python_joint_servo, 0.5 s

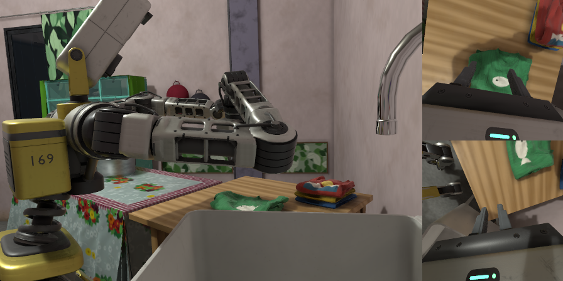R joints 78 44 -56 115 -91 107 -30, 409 -158 232, 13 13 -98, 98 11 15, 22. L joints 99 17 -102 72 78 -74 -112, 613 89 172, 43 8 -90, 18 -98 0, 69. Torso joints 309. Base. Camera -187 -873 400, 57 81 -12, 81 -58 -5
right.servo_j([1.363, 0.774, -0.979, 2.013, -1.594, 1.864, -0.517])
right.gripper.move(0.022)
left.servo_j([1.733, 0.301, -1.776, 1.256, 1.354, -1.284, -1.952])
left.gripper.move(0.069)
torso.move(0.309)
base.move(0.000, 0.000, 0.000)

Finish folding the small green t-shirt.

right.servo_j([1.423, 0.729, -1.103, 1.814, -1.670, 1.671, -0.370])
right.gripper.move(0.025)
left.servo_j([1.720, 0.339, -1.779, 1.299, 1.311, -1.223, -1.914])
left.gripper.move(0.062)
